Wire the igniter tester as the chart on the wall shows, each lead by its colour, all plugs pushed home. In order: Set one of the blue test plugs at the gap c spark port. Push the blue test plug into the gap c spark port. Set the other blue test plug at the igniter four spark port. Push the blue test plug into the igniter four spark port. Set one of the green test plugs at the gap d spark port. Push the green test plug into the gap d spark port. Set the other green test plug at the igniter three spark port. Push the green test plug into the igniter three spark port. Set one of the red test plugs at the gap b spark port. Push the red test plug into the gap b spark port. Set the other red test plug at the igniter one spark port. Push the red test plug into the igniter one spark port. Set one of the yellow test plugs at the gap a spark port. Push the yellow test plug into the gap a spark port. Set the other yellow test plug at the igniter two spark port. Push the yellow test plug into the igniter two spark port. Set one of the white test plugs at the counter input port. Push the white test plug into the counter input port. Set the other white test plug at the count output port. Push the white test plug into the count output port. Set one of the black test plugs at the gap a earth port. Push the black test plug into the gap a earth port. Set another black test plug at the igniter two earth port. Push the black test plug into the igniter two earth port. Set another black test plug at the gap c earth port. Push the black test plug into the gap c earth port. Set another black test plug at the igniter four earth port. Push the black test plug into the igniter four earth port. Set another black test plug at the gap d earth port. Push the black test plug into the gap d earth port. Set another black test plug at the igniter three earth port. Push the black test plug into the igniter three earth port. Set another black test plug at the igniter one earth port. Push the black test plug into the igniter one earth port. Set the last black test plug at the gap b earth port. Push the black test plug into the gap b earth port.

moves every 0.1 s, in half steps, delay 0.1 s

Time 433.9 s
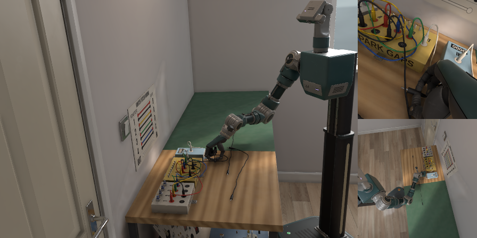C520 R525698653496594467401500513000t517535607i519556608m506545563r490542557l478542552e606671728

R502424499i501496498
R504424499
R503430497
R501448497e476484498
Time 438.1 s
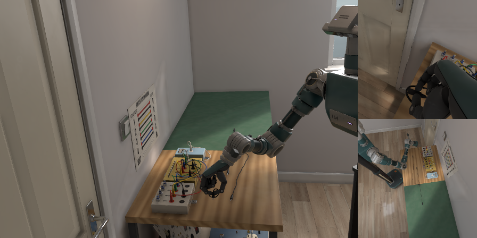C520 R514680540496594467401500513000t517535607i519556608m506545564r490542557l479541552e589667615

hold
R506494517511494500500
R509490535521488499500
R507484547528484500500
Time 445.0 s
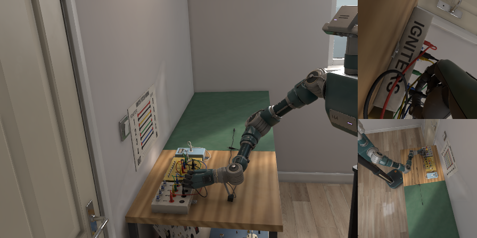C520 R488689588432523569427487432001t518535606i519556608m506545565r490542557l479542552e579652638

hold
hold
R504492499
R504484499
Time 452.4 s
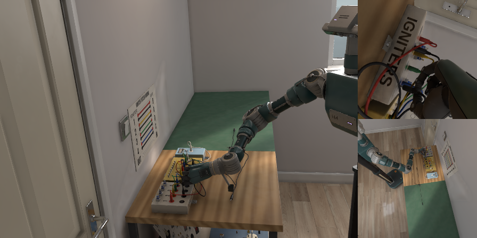C520 R487687590436536568427497432000t518540605i521550606m507543567r490540560l479540554e577647642

Rm500500497r500501497l500501498
R502496499t501508496i501492496m500500497l500501498
Rt502510494i502491494m500501498r500501498
Rt502513493i502488493r500501499l500501499
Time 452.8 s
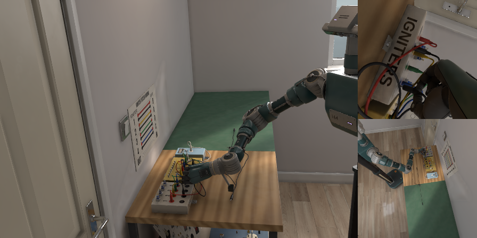C520 R487687590436536568427497432000t517540606i520550607m507544564r490541557l478541551e577647642

Rt502515491i502487491m500501499r500501499
Rt503517490i503486490r500501499
Rt503518488i503484488r499501499
Ri504484488r499502499
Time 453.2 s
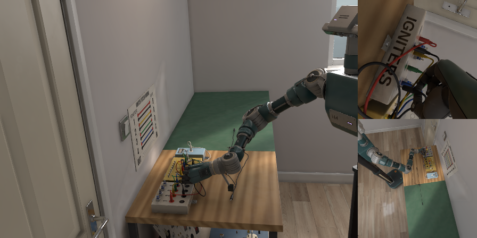C520 R487687590436536568427497432000t517540606i520550607m507545563r490542556l478542551e577647642

hold
Rr500501500
Rt503513492i503490492m500500502r500499502l500499501
Rt501501499i500502498m500499507r501496504l501498503
Rt501492501i499512500m500499506r500498508l501498507
Rt500490502i498513501m499499508r500499505l501499505
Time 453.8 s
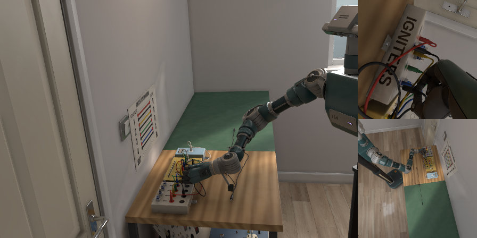C520 R487687590436536568427497432000t517540606i519551607m507544567r490541559l478540553e577647642

Rt500491502r500500503
Rt500496500m500500504r500500502l500500502
Rr500500502
Rr500500502l500500502
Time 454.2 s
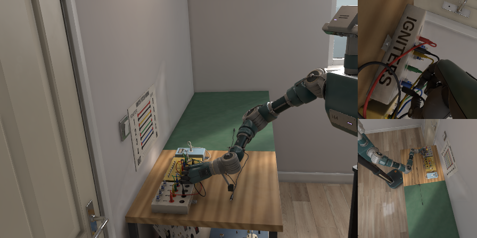C520 R487687590436536568427497432007t517531607i518563608m506543573r490540564l479539558e577647642

Rr500500502
hold
hold
R507500502
R511502502
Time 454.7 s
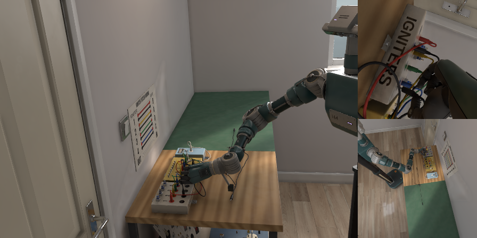C520 R488687590436537568427497432007t518531607i518563608m507543574r490540566l478539559e577647642

R514506503
R511508500
hold
R504500499
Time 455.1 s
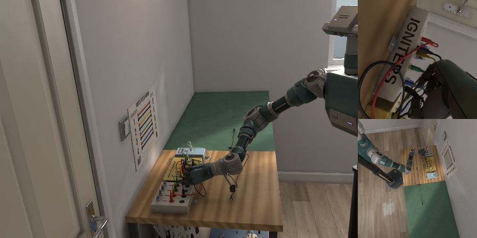C520 R489688590436536568427497432007t518531607i518563608m507543574r490540566l479539559e578647643

hold
hold
hold
R504500499490492491500
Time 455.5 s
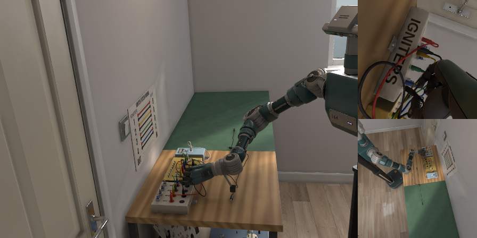C520 R489688590436536568427497432007t518531607i518563608m507543574r490540566l479539559e578647643

R504502500480484480500
R503500503480484480500
R503500501486488484500
R502500499488490485500
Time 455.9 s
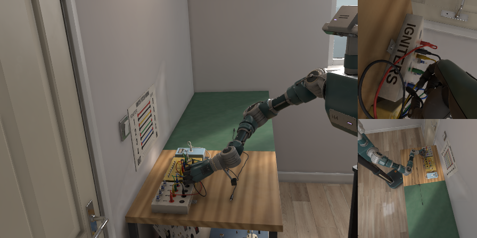C520 R490689590435552556433497425007t518531607i518563608m507543574r490540566l479539559e579643649

R501500497488490485500t500499500
R502500499488490485500
R504500499488490485500
R503500501489490487500
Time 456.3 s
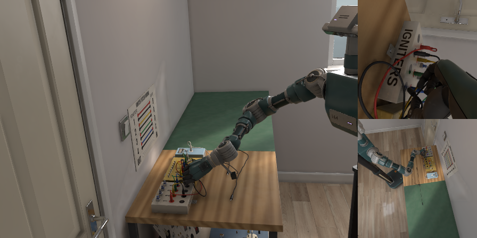C520 R490690590438564545439498421008t517530607i518563608m507543574r490540566l479539559e579639653

R503500501489490487500
R503500501490490485500
R504500499490490485500
R504500499490490485500
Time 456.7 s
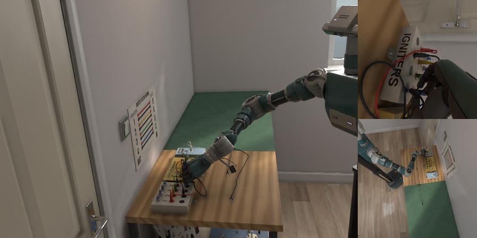C520 R490691589443574536445497416008t517530607i518563608m507543574r490540566l479539559e579635656

R503500501491490486500
R502498499495494491500
R502498499
hold
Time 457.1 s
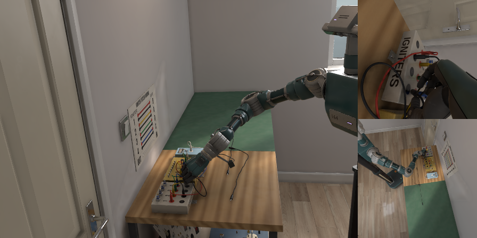C520 R490691589445578531448497415008t517530607i518563608m507543574r490540566l479539559e578633657

hold
hold
hold
R504502499
hold
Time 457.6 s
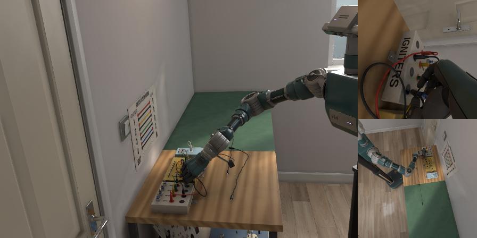C520 R490691589446578531448497415008t517530607i518563608m507543574r490540566l479539559e579633657

hold
hold
hold
R502502499499486496500
R502506499498472494500
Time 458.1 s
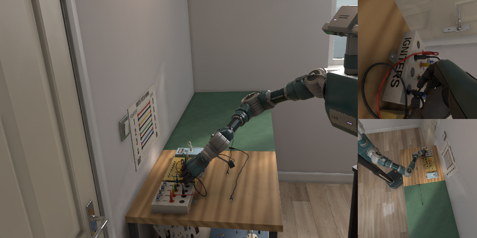C520 R490692589445578530449498414008t517530607i518563608m507543574r490540566l479539559e578632657

R501506502498466494500
R501506502498468494500
R501504502498470494500t500501500
R502502499498472494500
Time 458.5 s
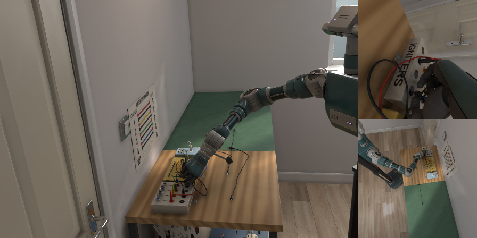C520 R490694589444581517470498405008t517530607i518563608m507543574r490540566l479539559e576624659

R501500502499480496500e481462494
hold
hold
hold
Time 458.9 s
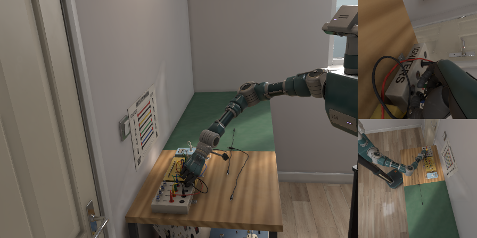C520 R489694590444582509481498402008t518531607i518563608m507543574r490540566l479539559e574619659

R505498496
hold
R504498494
hold
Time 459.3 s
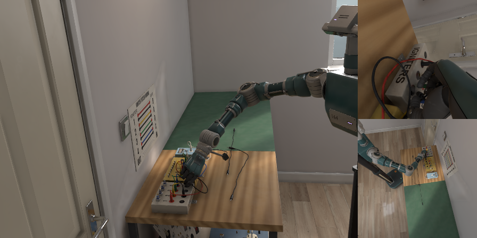C520 R489694589444582509481498402007t518531607i518563608m507543574r490540566l479539559e574619659

hold
R506498498
Rt500499500
hold
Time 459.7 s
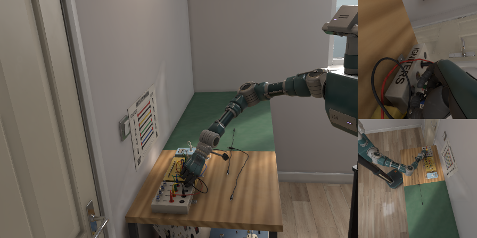C520 R490694589444582509481498402008t518531607i518563608m507543574r490540566l479539559e574620659

hold
hold
R499498498
R496498500
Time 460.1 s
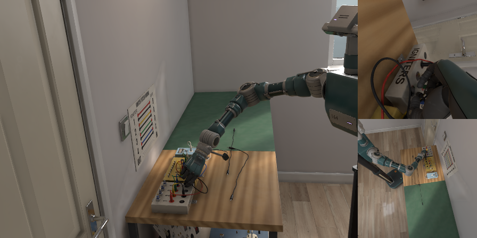C520 R489694589444582509481498402008t518530606i518563608m507543574r490540566l479539559e574620659

R492498501
R492498501t500501500
R496498500
hold
